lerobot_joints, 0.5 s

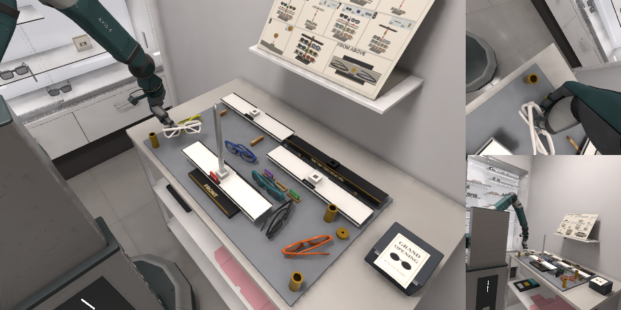R joints 77 38 113 18 -81, 138 -469 105, -56 -21 -80, 82 -6 -56, 4, tips 15 39 124, 21 58 125, 4 56 125. Torso joints 719. Base. Camera -583 -163 712, 55 -44 -71, -65 -76 -3
{"j1.pos": 76.9, "j2.pos": 37.5, "j3.pos": 112.7, "j4.pos": 17.6, "j5.pos": -81.0, "grip.pos": 4, "thumb_x.pos": 14.8, "thumb_y.pos": 38.6, "thumb_z.pos": 124.0, "index_x.pos": 20.8, "index_y.pos": 58.2, "index_z.pos": 124.9, "middle_x.pos": 4.2, "middle_y.pos": 56.0, "middle_z.pos": 124.9, "t1.pos": 718.7, "forward.pos": 0.0, "left.pos": 0.0, "turn_left.pos": 0.0}

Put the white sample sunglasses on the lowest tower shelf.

{"j1.pos": 82.5, "j2.pos": 38.1, "j3.pos": 103.3, "j4.pos": 34.8, "j5.pos": -43.9, "grip.pos": 0, "thumb_x.pos": 16.1, "thumb_y.pos": 43.9, "thumb_z.pos": 121.7, "index_x.pos": 21.2, "index_y.pos": 54.6, "index_z.pos": 123.9, "middle_x.pos": 4.3, "middle_y.pos": 53.6, "middle_z.pos": 123.9, "t1.pos": 718.6, "forward.pos": 0.0, "left.pos": 0.0, "turn_left.pos": 0.0}
